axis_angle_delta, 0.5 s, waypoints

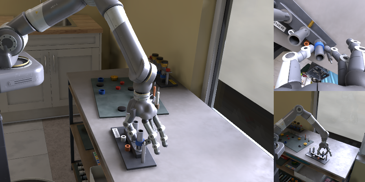R 373 -495 88, 1 -4 -100, 33 -94 4, 31, tips 0 -29 175, 30 94 176, 0 25 178, -30 94 176. Base. Camera -284 -1272 759, 57 71 -42, 80 -60 6

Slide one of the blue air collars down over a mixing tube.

position: 0.0 0.0 -2.5; rotation: -0.88 -0.48 -0.02 0.2; gripper: 1.6; thumb: 0.0 0.8 -0.2; index: 0.0 0.0 0.0; middle: 0.0 -1.3 -0.4; ring: 0.0 0.0 0.0
base: 0.0 0.0 0.0
